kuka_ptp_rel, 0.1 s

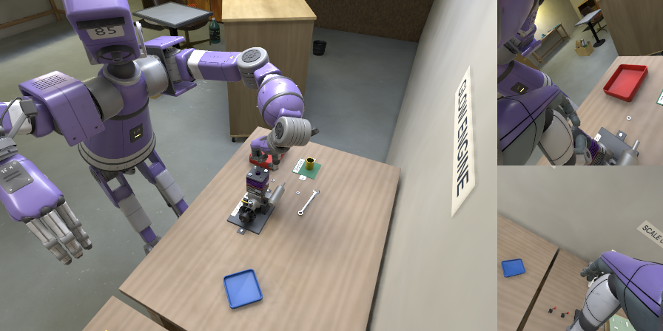R joints 29 113 20 105 105 -71 23, 447 -381 385, 0 0 -100, 100 0 0, 96, tips 15 -12 123, 21 106 124, 4 106 125, -13 107 122. L joints 126 17 -109 61 124 -115 -152, 502 136 178, -1 0 -100, 96 -27 0, 8, tips 18 -30 106, 18 -63 108, 7 -44 74, -10 -40 66. Torso joints 442. Base. Camera 876 -425 796, -46 58 -68, 79 61 -1

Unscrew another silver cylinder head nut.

R: PTP_REL {A1 -0.11, A2 0.06, A3 0.04, A4 -0.06, A5 0.03, A6 0.06, A7 -0.02}
L: PTP_REL {A1 -0.43, A2 -0.68, A3 -0.41, A4 -0.31, A5 -0.73, A6 0.27, A7 -1.45}
